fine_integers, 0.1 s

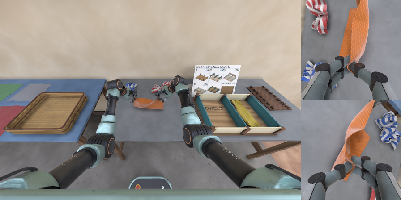R 672 -66 152, 22 50 -84, 81 39 44, 0, tips 0 -6 141, 12 8 144, -12 9 145. L 669 124 153, 38 -35 -86, -92 0 -40, 0, tips 0 4 146, 12 -4 147, -12 -4 148. Base. Head 0 48. Camera 131 0 732, 67 0 -74, 0 -100 0
67150,-6592,15219,-14625,-25733,-8654,0,0,-569,14145,1152,801,14414,-1151,869,14483,66948,12407,15273,-20342,21913,-8263,0,0,372,14604,1151,-360,14667,-1152,-415,14758,0,0,0,-7,8380

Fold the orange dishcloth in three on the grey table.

64986,-6679,13551,-14279,-25536,-8202,0,0,1393,12915,1152,-889,13524,-1152,-1020,13507,64762,12414,13604,-20605,22145,-8100,0,0,-2714,12492,1151,1920,13340,-1152,2256,13229,-19,-24,-1,-7,8375
